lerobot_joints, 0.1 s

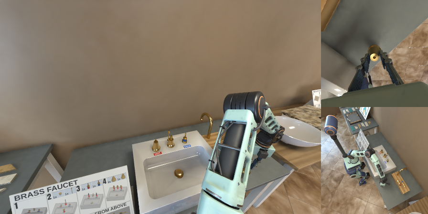R joints 44 51 -32 86 32 53 -55, 272 -513 111, 1 1 -100, -53 -85 -1, 35. Torso joints 323. Base. Camera 7 109 764, 83 -24 -51, -28 -96 0
{"j1.pos": 44.0, "j2.pos": 51.1, "j3.pos": -32.3, "j4.pos": 85.6, "j5.pos": 32.1, "j6.pos": 53.0, "j7.pos": -54.7, "grip.pos": 25, "t1.pos": 322.8, "forward.pos": 0.0, "left.pos": 0.0, "turn_left.pos": 0.0}

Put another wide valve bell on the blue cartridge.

{"j1.pos": 41.6, "j2.pos": 43.8, "j3.pos": -32.5, "j4.pos": 87.6, "j5.pos": 27.0, "j6.pos": 56.7, "j7.pos": -64.3, "grip.pos": 0, "t1.pos": 322.7, "forward.pos": 0.0, "left.pos": -0.1, "turn_left.pos": 0.0}
